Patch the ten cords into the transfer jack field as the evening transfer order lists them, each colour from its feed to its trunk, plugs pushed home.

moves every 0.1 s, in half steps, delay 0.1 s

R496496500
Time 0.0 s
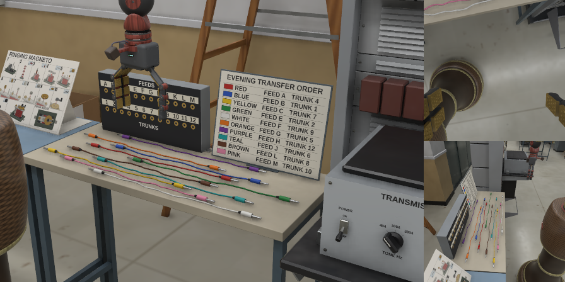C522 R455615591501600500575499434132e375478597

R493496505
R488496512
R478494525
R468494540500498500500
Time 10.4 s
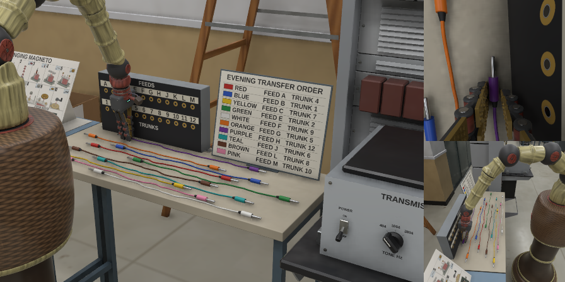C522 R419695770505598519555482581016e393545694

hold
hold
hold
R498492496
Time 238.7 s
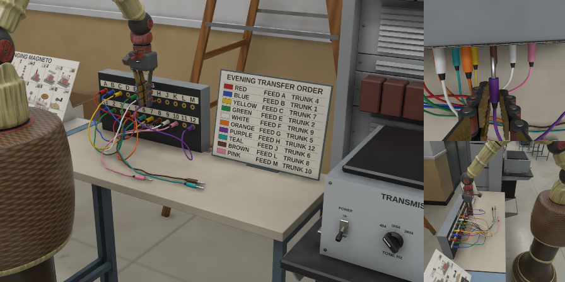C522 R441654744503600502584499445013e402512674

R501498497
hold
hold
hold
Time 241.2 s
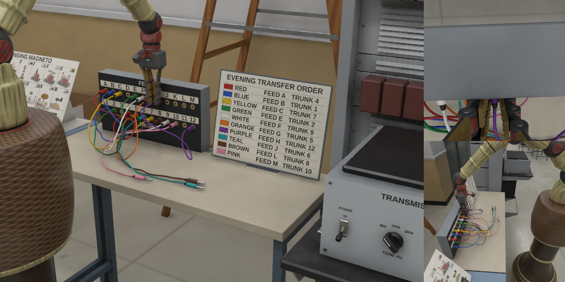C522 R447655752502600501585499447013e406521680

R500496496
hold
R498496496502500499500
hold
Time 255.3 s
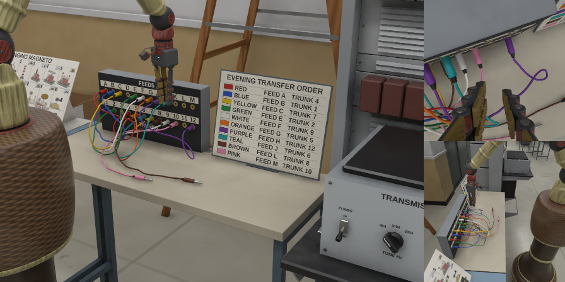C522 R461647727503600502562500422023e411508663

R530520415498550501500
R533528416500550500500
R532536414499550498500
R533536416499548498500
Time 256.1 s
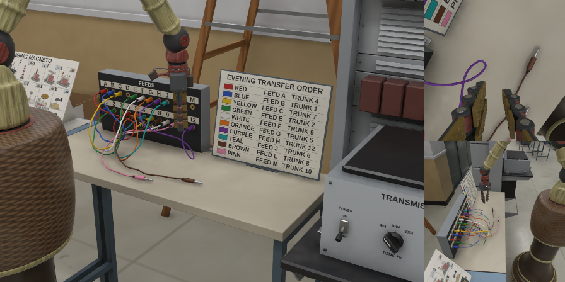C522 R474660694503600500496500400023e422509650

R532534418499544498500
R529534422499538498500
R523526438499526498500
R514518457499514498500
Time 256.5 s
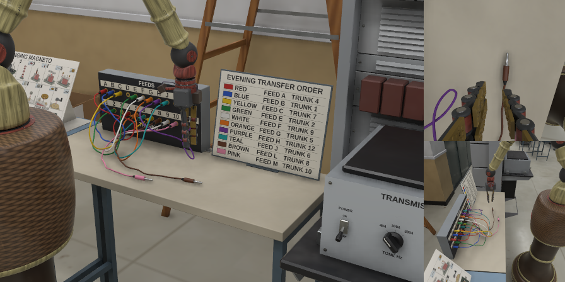C522 R481668677503600500465501406023e429512644

R506508478
R499500492497502499500
R497496499
R496496502500500500500
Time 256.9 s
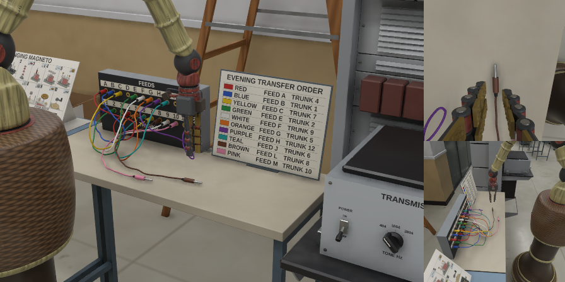C522 R483671671503600499459501409023e432513642

hold
R499496498
hold
hold
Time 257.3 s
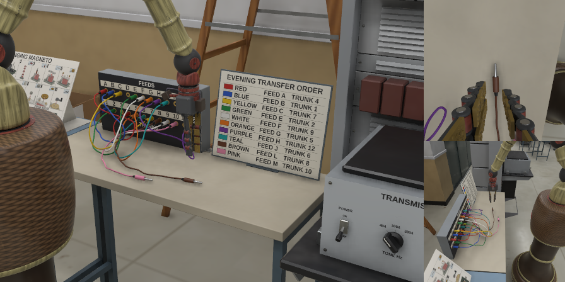C522 R483671672503600499459501409023e432513642

hold
R494496501
hold
hold
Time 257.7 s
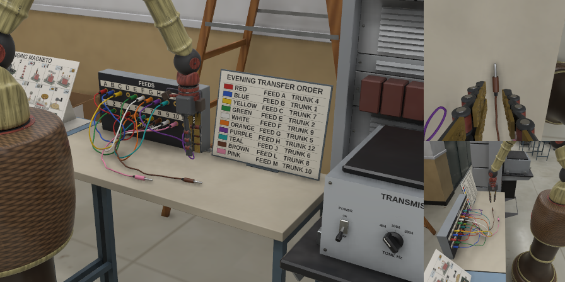C522 R483671672503600499459501409023e432513642

R497498499
hold
hold
R496508500
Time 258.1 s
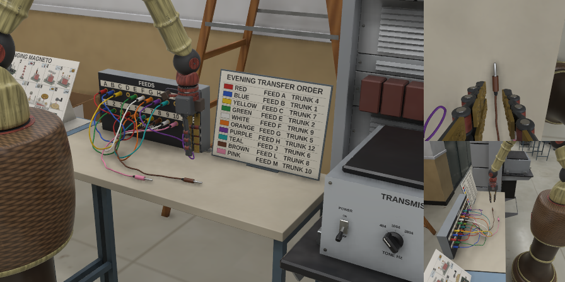C522 R482671672503600499459501409023e432513642

R492524501
R484548503
R481564506499502498500
R479574507
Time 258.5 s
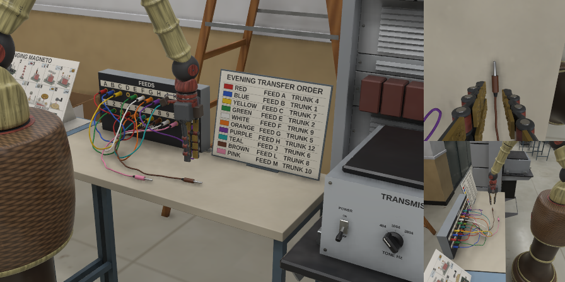C522 R481678672503600499459500409023e433517644

R483572505
R487562501
R493546499
R497528497
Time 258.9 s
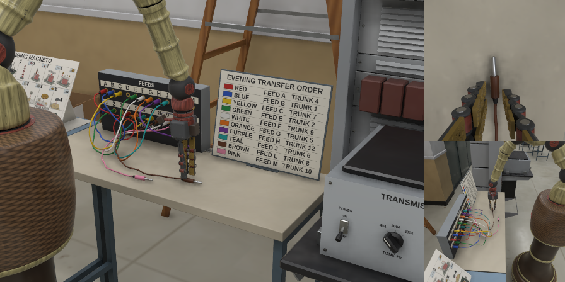C522 R478692674504600498458500409023e437528648

R499514498
R499504498
R497500499500500500500
hold
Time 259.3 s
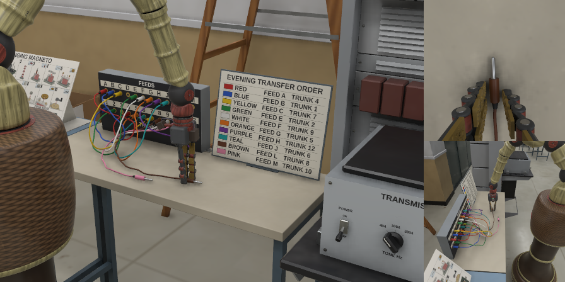C522 R478696673504600499458500409023e438532649

hold
R499498498500500500477
hold
R499500498
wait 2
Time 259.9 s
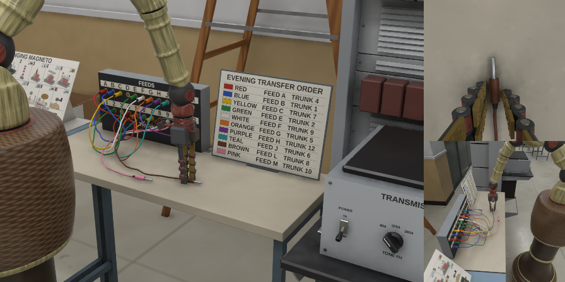C522 R478696674504600499458500409022e438532649

hold
hold
R497496499
R497486499
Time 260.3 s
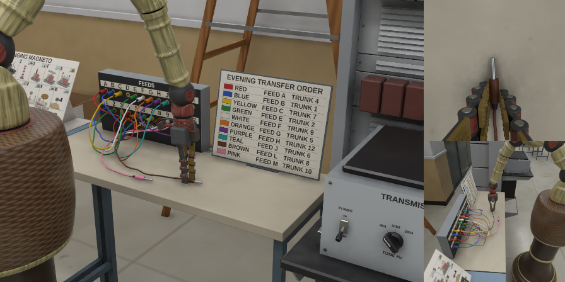C522 R478696674504600499458500409013e438532649

R496470502
R496440506500494500500
R493412514500488500500
R492392526500478500500
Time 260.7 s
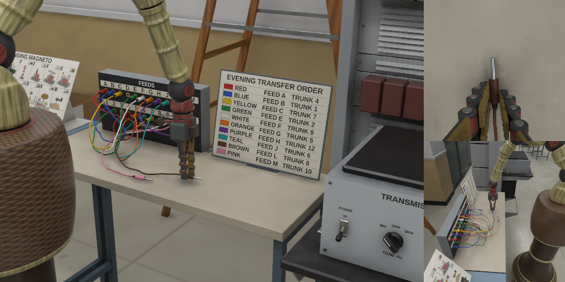C522 R478691674504600499460500409012e436528649

R487390536500470500500
R485406546498460501500
R484426553499452503500
R485448559499448503500
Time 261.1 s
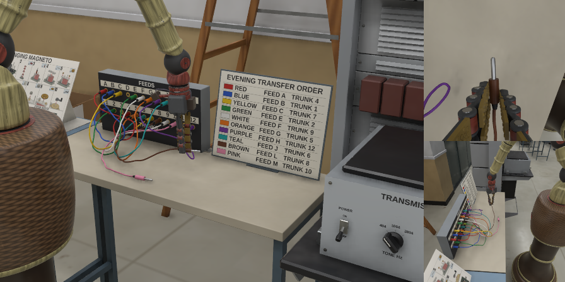C522 R475670680505600499478500402012e427513647

R485458561501448502500
R481464561501446502500
R480464559502446499500
R480464559502446499500
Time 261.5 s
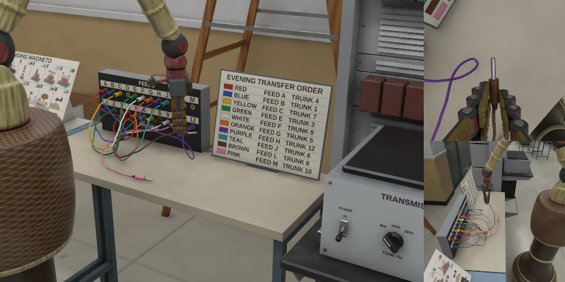C522 R472662693504600500515499401012e422509651

R479464557500446500500
R482464558501446502500
R482466558501446502500
R483466560501448502500
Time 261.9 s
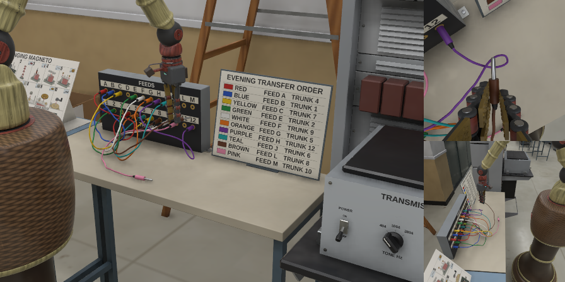C522 R468655705504600501551499414013e417507655

R483466560500450500500
R482478563502456499500
R484494564503464501500
R492514556501478502500
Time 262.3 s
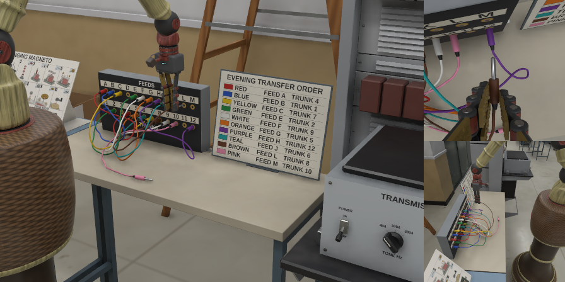C522 R465649718503600502578499437013e413507659

R501526543500490500500
R504528524502496499500
R505516511
R503504501
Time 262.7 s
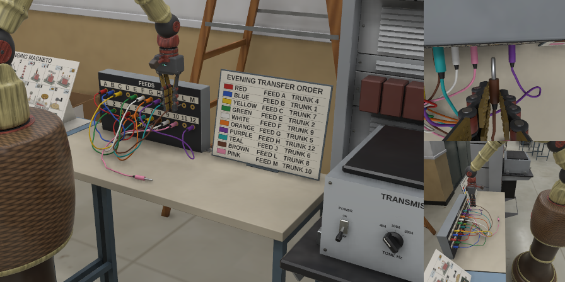C522 R465654728502600502584499446013e414513666

hold
hold
hold
hold
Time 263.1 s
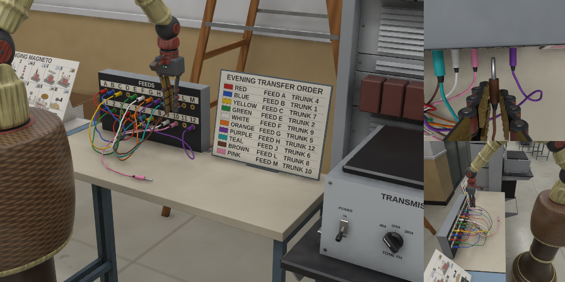C522 R465655729503600503584499446013e415514666

hold
hold
R502496495
hold
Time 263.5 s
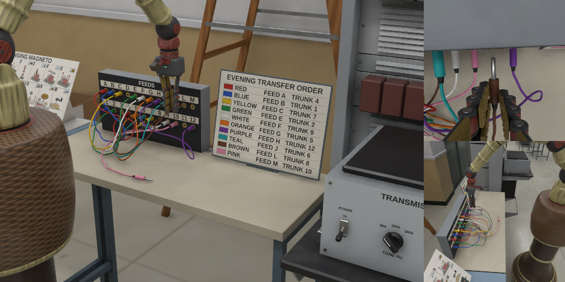C522 R465655729503600503584499446013e415514666

R502496495
hold
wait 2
R501496502
R504496505499498503500
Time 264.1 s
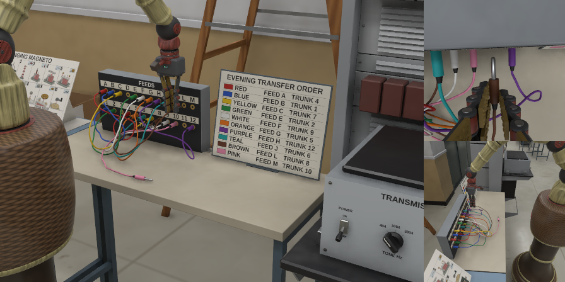C522 R465655729503600503584499446013e415514666

R508496509
R510498513
R513496519
R513496520
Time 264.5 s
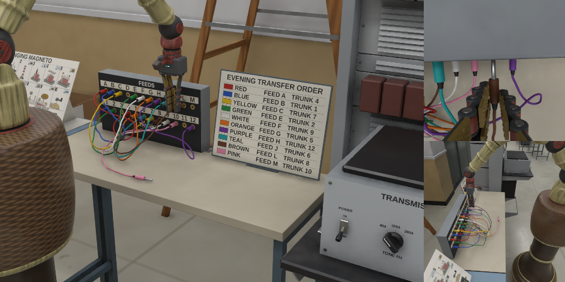C522 R467655731502600502585500447013e416516667

R517494523
R516492521504500498500
R518492525
R518490527
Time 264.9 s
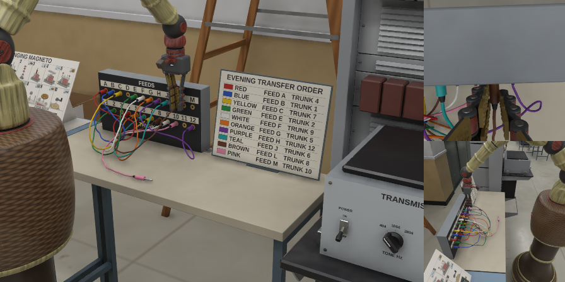C522 R469655735501600502585500447013e417519669

R519490529505500496500
R516490521
R509490511
R506492508505500498500
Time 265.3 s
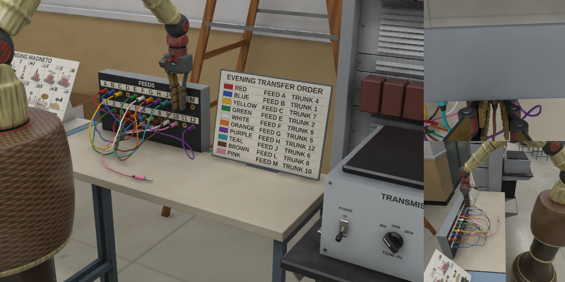C522 R471655737501600501585500447013e418522671

R503494501504500498500
R498496496
R498496495
hold
